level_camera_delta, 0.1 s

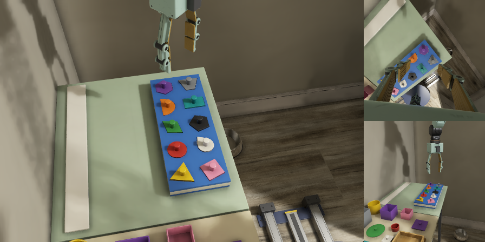R -12 670 765, 0 100 0, 61 0 79, 100. Camera 1644, 0 79 62, 100 0 0

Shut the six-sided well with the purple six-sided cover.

done
